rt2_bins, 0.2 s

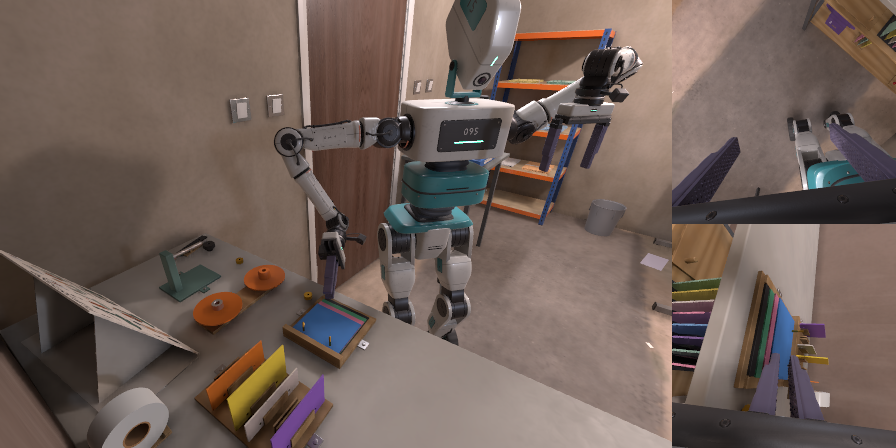R 364 -484 53, 91 -27 -32, 25 -26 93, 13. L 304 216 350, 0 0 -100, 0 -100 0, 128. Base. Camera 1025 -593 623, -87 17 -47, 19 98 0

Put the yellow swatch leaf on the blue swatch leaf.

0 128 129 140 135 129 121 229 128 128 128 128 128 128 0 128 128 128
